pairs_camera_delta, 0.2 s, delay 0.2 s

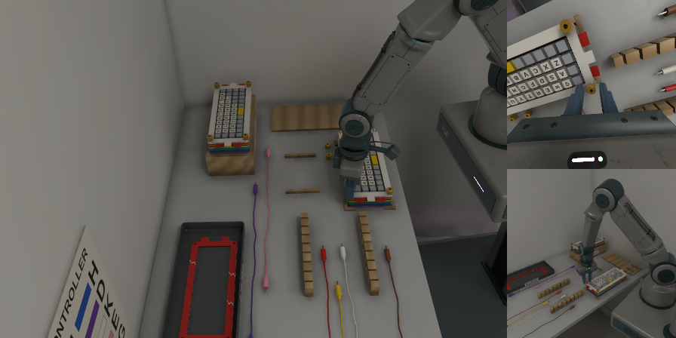R 238 50 1278, 7 73 68, -27 67 -69, 26. Base. Camera 980, -7 -73 -68

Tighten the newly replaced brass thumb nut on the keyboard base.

position x=-1 y=-1 z=+0 rotation rx=-3.3 ry=-35.3 rz=-33.3 | base forward=+0 left=+0 turn_left=+0.0
